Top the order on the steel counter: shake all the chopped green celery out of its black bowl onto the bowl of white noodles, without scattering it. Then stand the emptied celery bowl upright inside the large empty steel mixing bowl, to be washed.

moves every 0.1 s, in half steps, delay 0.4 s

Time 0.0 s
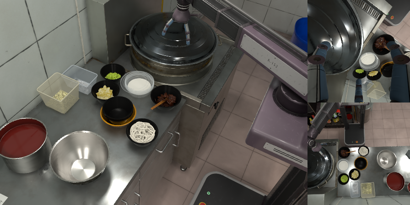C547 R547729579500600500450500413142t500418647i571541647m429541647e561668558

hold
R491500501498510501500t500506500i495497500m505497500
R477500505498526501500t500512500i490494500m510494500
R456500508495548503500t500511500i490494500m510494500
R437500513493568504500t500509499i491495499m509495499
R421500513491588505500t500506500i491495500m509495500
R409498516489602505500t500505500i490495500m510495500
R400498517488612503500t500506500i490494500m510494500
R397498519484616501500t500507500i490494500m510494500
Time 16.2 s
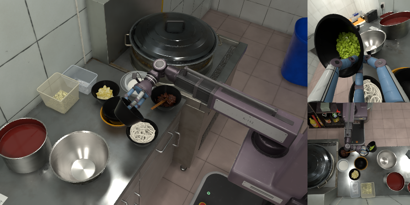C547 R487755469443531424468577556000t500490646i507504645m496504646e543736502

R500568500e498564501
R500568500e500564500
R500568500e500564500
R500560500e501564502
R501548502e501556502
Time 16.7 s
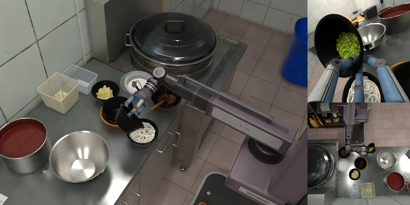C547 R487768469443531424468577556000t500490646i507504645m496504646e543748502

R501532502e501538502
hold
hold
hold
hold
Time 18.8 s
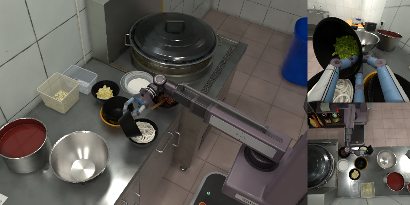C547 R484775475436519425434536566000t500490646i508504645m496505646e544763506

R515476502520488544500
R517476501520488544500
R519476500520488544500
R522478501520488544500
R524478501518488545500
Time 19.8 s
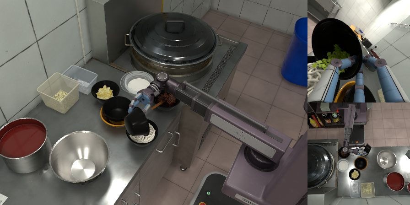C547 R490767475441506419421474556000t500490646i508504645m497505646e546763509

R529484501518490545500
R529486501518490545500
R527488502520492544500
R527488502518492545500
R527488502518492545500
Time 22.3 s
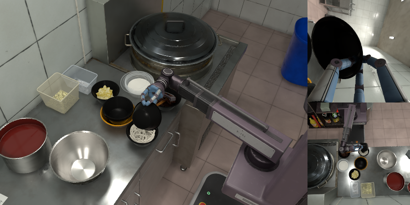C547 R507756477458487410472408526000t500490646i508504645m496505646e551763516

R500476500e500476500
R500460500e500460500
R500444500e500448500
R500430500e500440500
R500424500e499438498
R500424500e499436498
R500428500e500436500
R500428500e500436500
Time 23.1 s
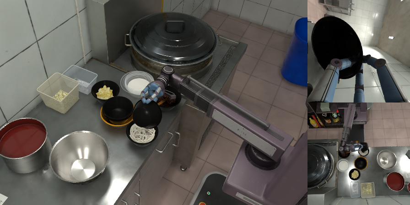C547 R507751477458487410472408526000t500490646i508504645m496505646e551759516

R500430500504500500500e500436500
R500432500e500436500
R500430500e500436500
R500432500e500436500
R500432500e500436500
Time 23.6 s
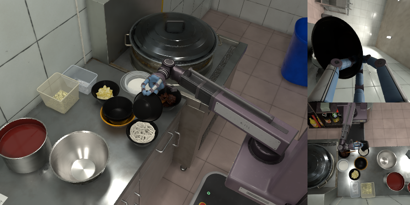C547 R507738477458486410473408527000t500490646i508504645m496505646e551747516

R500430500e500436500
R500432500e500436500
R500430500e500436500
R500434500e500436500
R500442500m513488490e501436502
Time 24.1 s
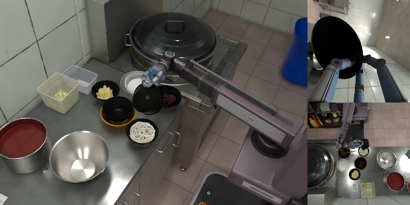C547 R507725477458486410473407527000t500490646i508504645m496505646e551734516

R500456500e501450502
hold
hold
hold
hold
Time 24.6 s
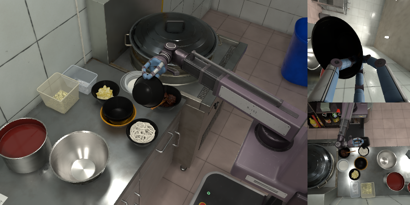C547 R507713477458486410473407527000t500490646i508504645m496505646e551722516

R483500492499496498500
R464502480501492497500
R437506466501486494500
R415512454503482493500
R394518443505480490500
R382524434508478486500
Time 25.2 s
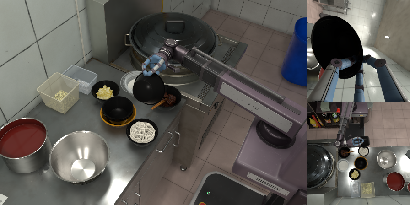C547 R507710477458488410473407526000t500490646i507504645m496504646e551718516

R374532429511478479500
R373538428513478475500
R375546427515482472500
R377554426521484469500
R381562425524486466500
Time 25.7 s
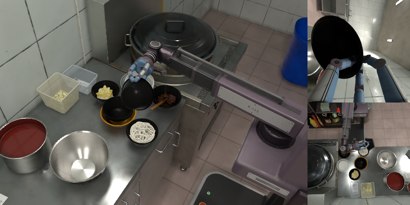C547 R491712469468491406465408520000t500490646i507504645m496504646e531718512

R385568428527488464500
R391574431531492462500
R401576434532494461500
R411580440534496460500
R418580443537498461500
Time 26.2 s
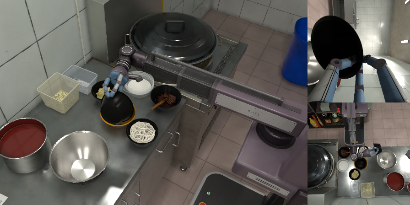C547 R468721454480506402448415505000t500490646i507504645m496504646e503718503

R425580447538502463500
R432578450539504464500
R438578453540506466500
R445576456541506468500
R447574460542508469500
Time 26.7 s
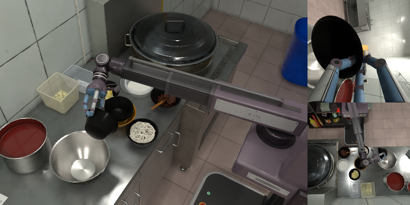C547 R451735443489528405430430488000t500490646i507504645m496504646e479718492

R453572461543508471500
R457570465544510473500
R461566468545512474500
R465562470545514477500
R468560471546514479500
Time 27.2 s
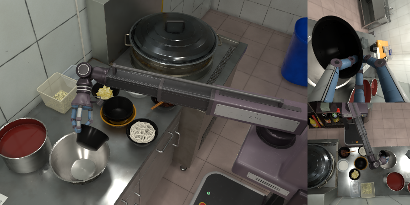C547 R438752433497555417414455474000t500490646i507504645m496504646e464718478

R471556471545514482500
R474554474546516483500
R478548476547516488500
R480542479548518489500
R484538482547516492500
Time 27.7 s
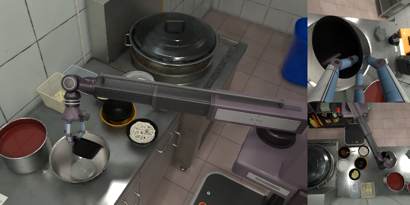C547 R430765427502577436407478471000t500490646i507504645m496504646e454717463

R486532481546518495500
R488526484547518497500
R490520483547518499500
R493516485543516502500
R495510489537514503500
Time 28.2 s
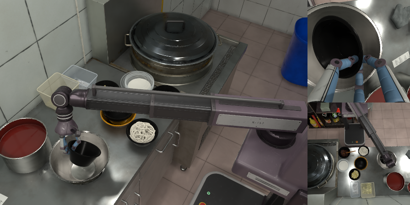C547 R426774424504592462403495477000t500490646i507504645m496504646e448718446

R498506492529510505500
R500502496522508505500
R500500496514504503500i487493492m514489490
hold
hold
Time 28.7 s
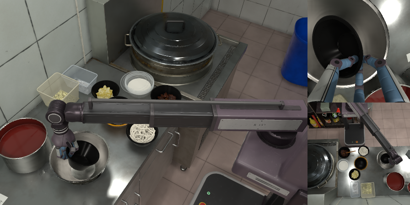C547 R424779421502599489401501488000t500490646i507504645m496504646e448718429

Rm514489489
hold
R500500500
hold
R500510500e500510500
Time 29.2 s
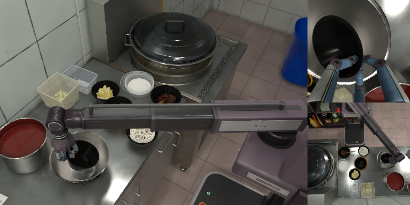C547 R424779421500600499400500491000t500490646i507504645m496504646e449718423

R500524500e500526500
R500546500e500542500
R500564500e500554500
R500574500e500562500
R500578500e500564500
R500576500e500564500
R500572500e500564500
R500560500e500560500
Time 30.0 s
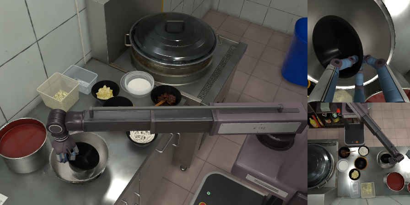C547 R424783421500600499400500491000t500490646i507504645m496504646e449722423

R500542500e500542500
hold
hold
hold
hold
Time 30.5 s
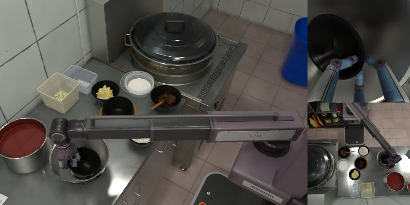C547 R424796421500600499400500491000t500491646i508504645m496505646e449735423

R498500501t500506497i493496496m508494495
Rt500501500i499500500m501500500
R496500500t500499500i501500500m499500500
Rt500498500i501500500m499500500
Rt500498499i502500499m499500499
R497500499t500498499i502501499m498501499
R496500498t500491500i509505500m490504500
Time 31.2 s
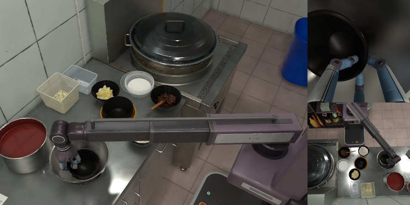C547 R424799421500600499400500491002t500490646i508506646m496506647e448738423

R494500499t500486500i514507501m485507500
Rt500483500i517509501m482508500
Rt500487500i513507501m485507500
Ri507504501
hold
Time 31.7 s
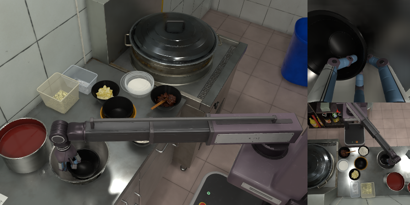C547 R423799421500600499400500491010t500485646i512507645m492508646e448738423

hold
hold
R500498500
R500492500e500492500
R500478500e500480500
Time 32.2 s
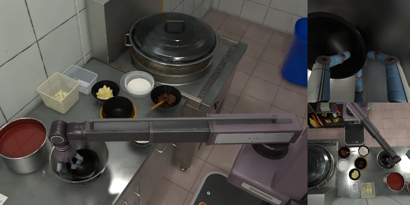C547 R423799421500600499400500491049t500467646i528516647m472517646e448738423

R500462500e500462500
R500444500e500450500
R500428500e500440500
R500424500e500436500
R500422500e500436500
R500422500e500436500
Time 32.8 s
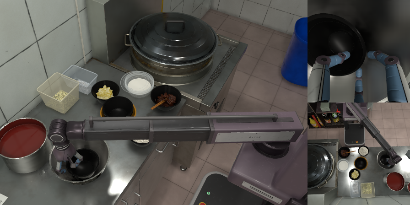C547 R423796421500600499400500491050t500467646i528516647m472517646e447735423

R501422502e500436500
R501422502e500436500
R501424502e500436500
R500424500e500436500
R500428500e499436498
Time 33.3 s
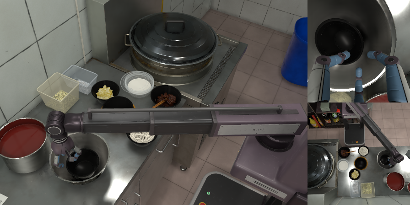C547 R423784421500600499400500491050t500467646i528516647m472517646e447724423

R500436500e499438498
R500452500e499452498
hold
R500490500
hold
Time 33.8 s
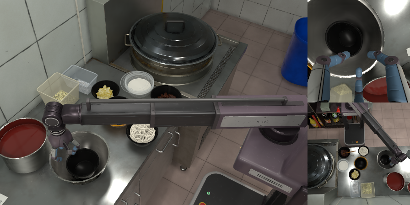C547 R423771421500600499400500491050t500467646i528516647m472517646e448711423

hold
hold
hold
hold
hold
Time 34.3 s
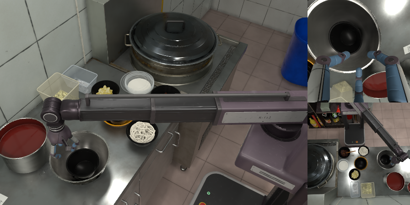C547 R423767421500600499400500491050t500467646i528516647m472517646e448705423

hold
hold
hold
hold
hold
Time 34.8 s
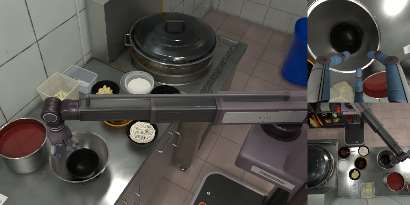C547 R423767421500600499400500491050t500467646i528516647m472517646e448705423

done
